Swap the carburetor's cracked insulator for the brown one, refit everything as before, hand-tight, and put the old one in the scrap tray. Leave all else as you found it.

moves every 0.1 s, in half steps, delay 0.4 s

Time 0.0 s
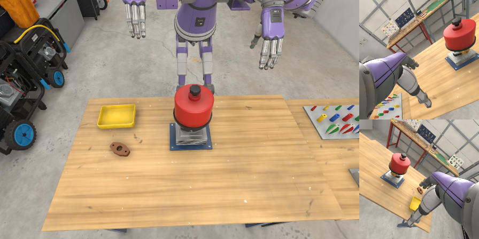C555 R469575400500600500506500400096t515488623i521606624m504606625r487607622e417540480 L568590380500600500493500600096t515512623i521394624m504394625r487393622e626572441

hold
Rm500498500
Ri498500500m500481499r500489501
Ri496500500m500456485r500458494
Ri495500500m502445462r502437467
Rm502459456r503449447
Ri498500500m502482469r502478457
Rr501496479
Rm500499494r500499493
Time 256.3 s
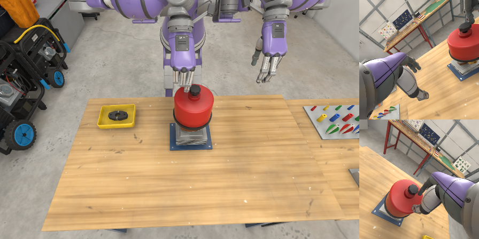C555 R506591345500600500504500400020t515522624i515570625m506543574r490540566e432550393 L564591362500600500496500600070t515495624i524410625m506411625r490460566e624560429

hold
hold
hold
R502500462
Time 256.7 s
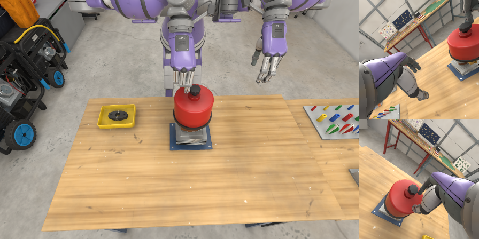C555 R506591345500600500504500400021t515522624i515572625m506544574r490540566e432550393 L564591362500600500496500600070t515495624i524410625m506411625r490460566e624560429

R506500430
R528502442e544504484
R550502482e550492488
R564500502498500500500
R566500510t510503500
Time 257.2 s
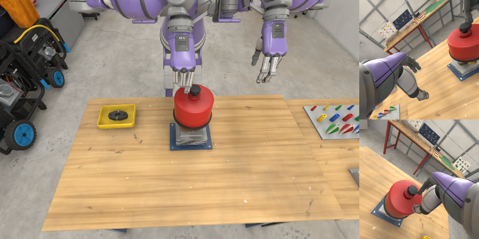C555 R506590342500600500504500400021t515522624i515572625m506544574r490540566e433550392 L564591362500600500496500600070t515495624i524410625m506411625r490460566e624560429

R550500538t517508501
R516502562t514514500
R474500552t503504500
R446498520t498500500e448494516
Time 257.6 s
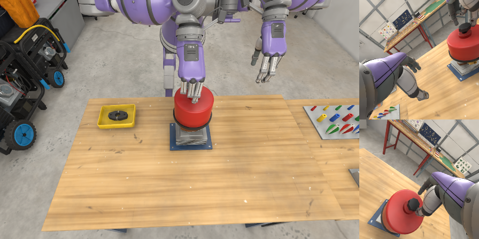C555 R512590335499600501504501400028t502514623i515572625m506544574r490540566e442550389 L564591362500600500496500600070t515495624i524410625m506411625r490460566e624560429

R436500500t496498500
R428502492i498494499
R452502468i498486499
R488500438i499490499
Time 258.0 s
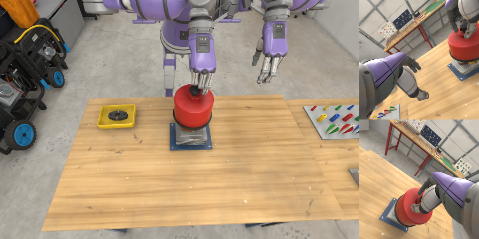C555 R517590344500600500504500400020t519523624i515572625m506544574r490540566e443549390 L564591362500600500496500600070t515495624i524410625m506411625r490460566e624560429

R530502444i499498500
R552502478i500501500
R564500500i500502500e558492488
R566500510t509504500e554490492
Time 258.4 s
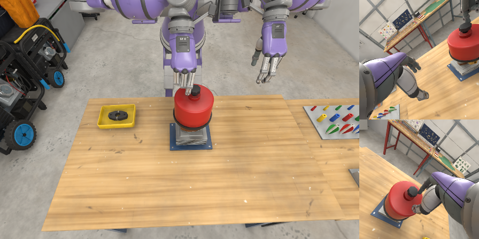C555 R505590342500600500504500400022t516521624i516573625m506544574r490540566e433550392 L564591362500600500496500600070t515495624i524410625m506411625r490460566e624561429

R552500538t517509501e526486500
R520500564t517515500e492484508
R474500550t504505500
R450498518t498500500
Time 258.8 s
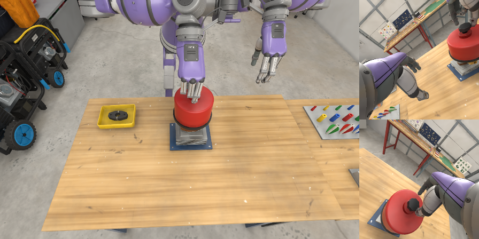C555 R511591335499600501504501400026t504516624i515571625m506544574r490540566e442551389 L564591361500600500496500600070t515495624i524410625m506411625r490460566e624561429

R462500482
R472502464500496502500
R480502470500460502500t499499500
R492500488502416500500i498497500e450534504
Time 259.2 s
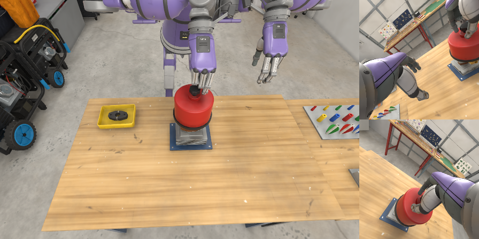C555 R517591344500600500504500400020t519523624i515572625m506544574r490540566e443549390 L565591362500600500496500600070t515495624i524410625m506411625r490460566e624561429

R500500498500392500500i499499500e446546504
R502500498500394498500i500499500
R500500498498432498500i501500500
R500498498498472498500
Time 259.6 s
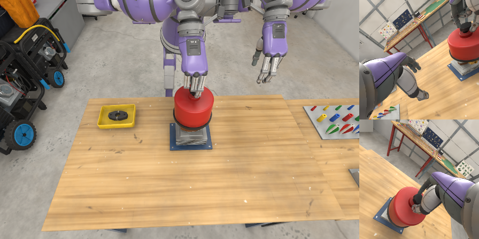C555 R512591340500600500516500401021t516522624i515573625m506544574r490540566e437551390 L564591361500600500496500600070t515495624i524410625m506411625r490460566e624561429

R500498500500494500500
R500500500
hold
hold
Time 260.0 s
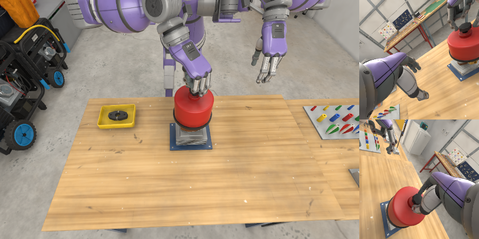C555 R512591340500600500571500429021t516521624i515572625m506543574r490540566e430560390 L564591362500600500496500600070t515495624i524410625m506411625r490460566e624560429

hold
R502500502
R502502502
hold
hold
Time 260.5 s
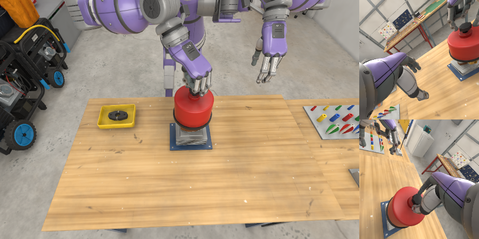C555 R512590340500600500575500434022t516521624i515572625m506543574r490540566e430560390 L564591362500600500496500600070t515495624i524410625m506411625r490460566e624560429

hold
Rt500504500i500495500
hold
Rt500504500i500495500
Ri500497499
Rt500510498i501490497m500500498r500500498
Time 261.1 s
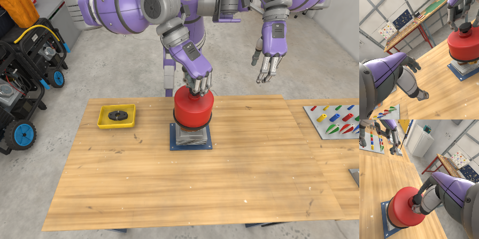C555 R512591340500600500575500434021t516521624i515572625m506543574r490540566e430560390 L564591362500600500496500600070t515495624i524410625m506411625r490460566e624560429

Rt501517496i502483495m500500497r500500497
R500500500500512500500t501519494i502481494m500500497
R500500500500534500500t501519494i502481494m500500497r500500497
R500500500500552500500m500500497r500500497e508468506
R500498498500560500500t503519495m500500497
R498498498500552500500t506519495i503481495m500500497r500500497
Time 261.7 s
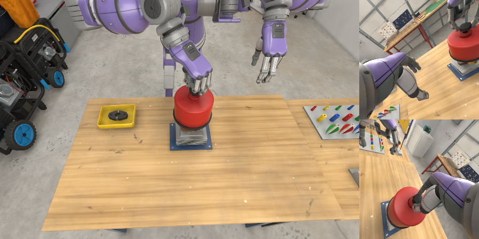C555 R512591340500600500574500433016t516525624i515568625m506544572r490540564e430560390 L564591362500600500496500600070t515495624i524410625m506411625r490460566e624560429

R498498498498538500500
R498498498500526500500t508520495m500500497r500501497
R498498500500522500500
R500500500500494500500
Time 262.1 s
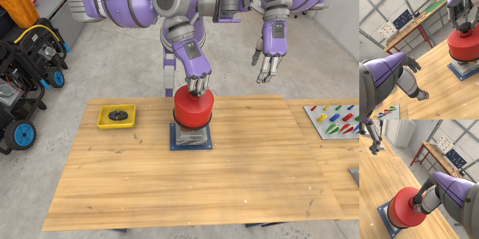C555 R513591340500600500547500412015t511525624i515567625m507544568r490540560e432556391 L564591362500600500496500600070t515495624i524410625m506411625r490460566e624561429

Rt509520495i501483495m500501498r500501499
R498500500
hold
Rt508520494r499501499
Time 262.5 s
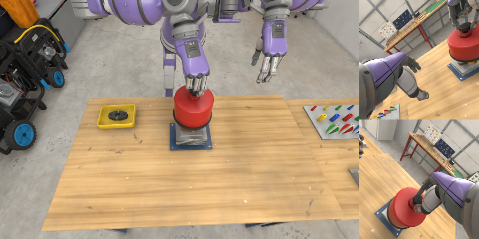C555 R513591340500600500531500405015t511525624i517567625m507544565r490541557e434553391 L564591362500600500496500600070t515495624i524410625m506411625r490460566e624561429

Rt505513497i501489497r500501499
Rt501502500i500498500r500500501
Rt500499500i500501500r501499501
Rt500498500i500501500
Rt500498500i500502500
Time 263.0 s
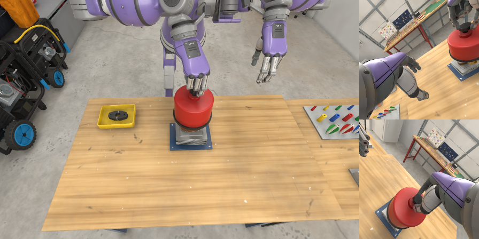C555 R513591340500600500538500407016t513525624i516567625m507545563r490543556e433554391 L564591362500600500496500600070t515495624i524410625m506411625r490460566e624561429

Rt500498500i500502500
Rt501494500i500508500m500499503r500499502
Rt502489500i500512500m500499507r500499505
Rt502484500i499516500m500498507r499499506
Rt502487500i499513500m500500506r499499506
Rm500500504
Rm500501503r500500503
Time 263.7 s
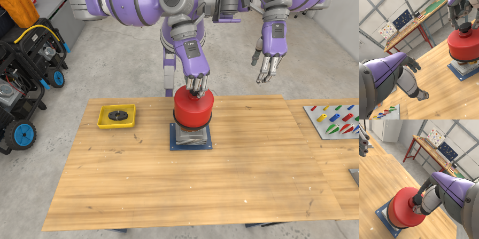C555 R513591340500600500537500407025t513519624i516574626m507544565r491541558e433554391 L564591362500600500496500600070t515495624i524410625m506411625r490460566e624561429

hold
hold
hold
Rm500500501
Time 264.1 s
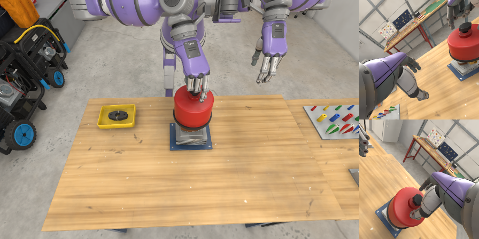C555 R513591340500600500537500407047t515504624i515589626m507543573r490540565e434554391 L564591362500600500496500600070t515495624i524410625m506411625r490460566e624561429

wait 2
R500492500
R500468500
R488452504500502500500
R460456514500508500500
R430472524500514500500e444486530
R408496530500518500500e426496538
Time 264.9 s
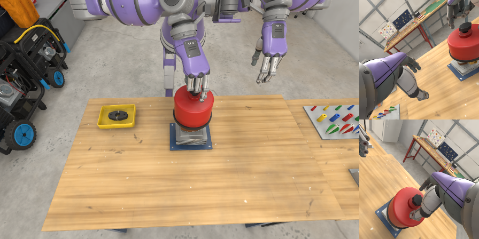C555 R513590340500600500537500407048t515504624i515589626m507544574r490540566e434554391 L564591362500600500496500600070t515495624i524410625m506411625r490460566e624561429

R400514532500518500500e418506544
R398524534502518500500
R400522534502518502500
R400522534502518502500
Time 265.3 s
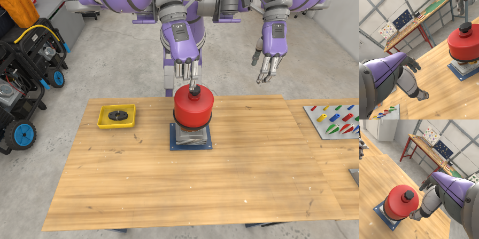C555 R503582343501600499531499405048t515504624i515589626m507544574r490540566e428551394 L564591362500600500496500600070t515495624i524410625m506411625r490460566e624561429

R402522534500518502500
R402522532500518500500
R414518528502516500500e448518558
R434514522502514500500
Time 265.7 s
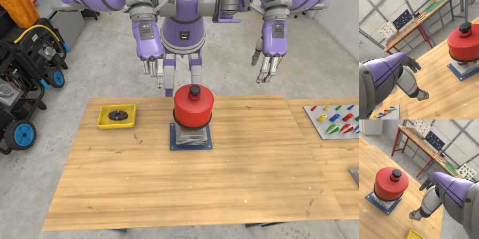C555 R485586349501600499520499402048t515504624i515589626m507544574r490540566e411553404 L564591362500600500496500600070t515495624i524410625m506411625r490460566e624561429

R456510516
R480506506500504502500
hold
hold
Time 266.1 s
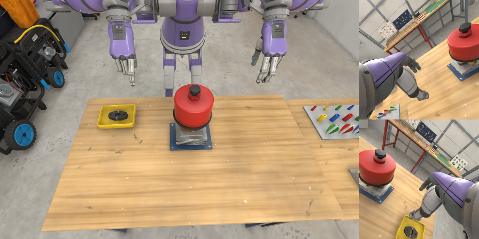C555 R463590357501600500506500400048t515504624i515589626m507544574r490540566e398559416 L564591362500600500496500600070t515495624i524410625m506411625r490460566e624561429

hold
hold
hold
hold
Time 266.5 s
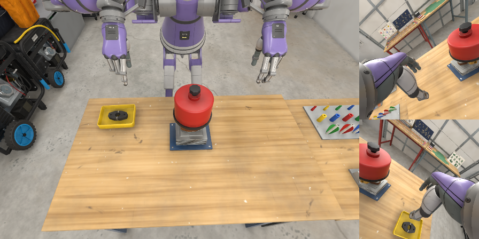C555 R459591358500600499503499400048t515504624i515589626m507544574r490540566e395561421 L564591362500600500496500600070t515495624i524410625m506411625r490460566e624561429

hold
hold
hold
hold
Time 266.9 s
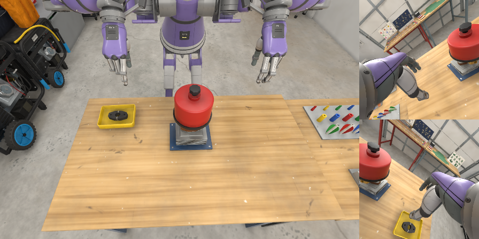C555 R459591358500600500503500400048t515504624i515589626m507544574r490540566e395561420 L564591362500600500496500600070t515495624i524410625m506411625r490460566e624561429

hold
hold
hold
hold
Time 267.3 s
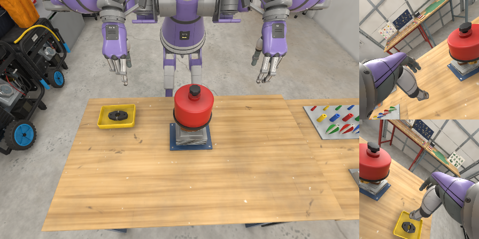C555 R459591358500600500503500400048t515504624i515589626m507544574r490540566e395561420 L564591362500600500496500600070t515495624i524410625m506411625r490460566e624561429

done
